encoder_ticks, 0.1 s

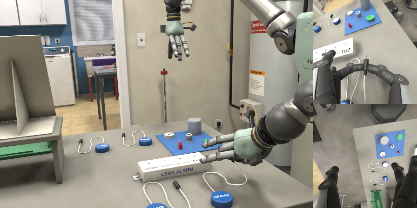R joints -25 144 27 90 -78 47 30, 520 -395 315, 0 0 -100, 0 100 0, 126, tips 0 -76 145, 23 103 129, 0 74 147, -23 103 129. L joints 81 61 -97 112 -36 16 126, 511 109 59, 12 -74 -66, -94 14 -32, 6, tips 0 14 129, 23 -77 145, 0 -9 131, -23 -81 144. Torso joints 616. Base. Camera 856 758 391, -20 -95 -23, -97 22 -4
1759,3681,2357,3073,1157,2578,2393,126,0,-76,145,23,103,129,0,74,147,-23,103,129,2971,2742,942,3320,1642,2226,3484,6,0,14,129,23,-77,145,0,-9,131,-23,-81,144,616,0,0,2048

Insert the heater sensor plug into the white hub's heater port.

1758,3681,2357,3072,1157,2578,2393,126,0,-75,145,23,102,129,0,74,147,-23,102,129,3002,2720,942,3339,1632,2160,3345,0,0,2,121,23,-77,145,0,11,116,-23,-81,144,616,0,0,2048
